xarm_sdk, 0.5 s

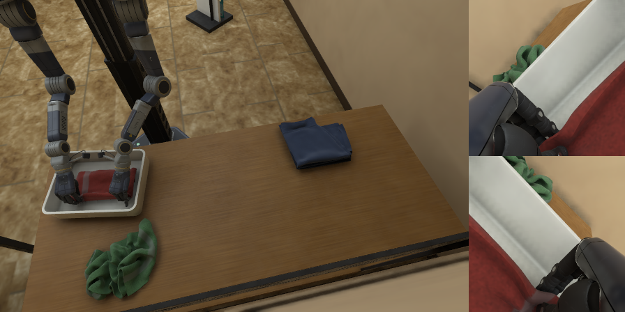R 598 -131 37, 26 0 -97, 94 22 26, 5, tips 9 33 125, 20 51 126, 3 55 128, -13 49 122, -28 49 109. L 598 63 38, 26 0 -97, -94 21 -25, 4, tips 21 -28 124, 23 -48 125, 3 -46 125, -13 -47 122, -28 -88 110. Base. Camera 1015 559 1079, -50 0 -86, 3 100 -1
right.set_servo_cartesian([598.1, -131.2, 37.4, 165.2, 3.3, 102.3])
right.set_gripper_position(45)
right.move_thumb(8.7, 33.0, 124.5)
right.move_index(19.6, 51.3, 125.8)
right.move_middle(2.9, 54.7, 127.8)
right.move_ring(-13.0, 49.2, 122.2)
right.move_little(-27.7, 48.9, 109.4)
left.set_servo_cartesian([597.9, 63.1, 37.9, -165.3, 3.1, -101.9])
left.set_gripper_position(36)
left.move_thumb(21.2, -28.2, 124.0)
left.move_index(22.8, -48.5, 125.1)
left.move_middle(3.3, -46.1, 125.2)
left.move_ring(-12.5, -46.7, 121.6)
left.move_little(-28.0, -88.2, 109.6)
base.move(0.0, 0.0, 0.0)

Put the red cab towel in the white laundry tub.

right.set_servo_cartesian([602.1, -131.7, 36.4, 165.8, 3.1, 102.0])
right.set_gripper_position(0)
right.move_thumb(17.9, 63.3, 113.1)
right.move_index(19.5, 33.8, 118.8)
right.move_middle(4.1, 43.5, 121.9)
right.move_ring(-12.6, 47.2, 121.3)
left.set_servo_cartesian([602.6, 63.8, 35.7, -165.9, 3.0, -101.6])
left.set_gripper_position(0)
left.move_thumb(17.4, -53.2, 115.1)
left.move_index(19.2, -34.0, 118.5)
left.move_middle(4.8, -40.3, 121.8)
left.move_ring(-12.6, -47.5, 121.6)
left.move_little(-27.8, -89.1, 109.6)
base.move(-0.1, 0.0, 0.0)
